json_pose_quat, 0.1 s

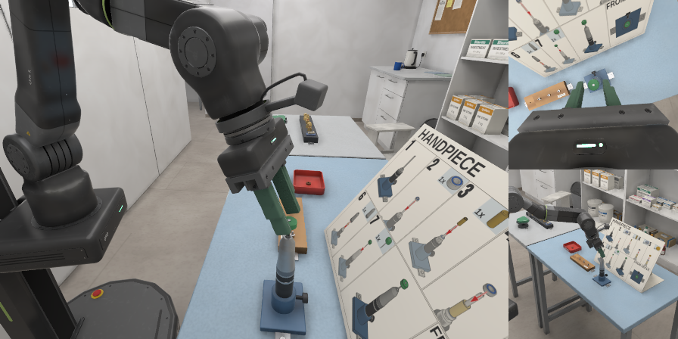R 571 -387 1039, 37 -16 -92, -52 -85 -6, 36. Camera 486 -666 1254, 13 88 -45, 99 -15 0
{"arm": {"position": [0.571, -0.387, 1.039], "rotation": [0.028, 0.941, -0.271, 0.202], "gripper": 0.036}}

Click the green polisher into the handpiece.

{"arm": {"position": [0.556, -0.378, 1.065], "rotation": [0.028, 0.941, -0.271, 0.203]}}
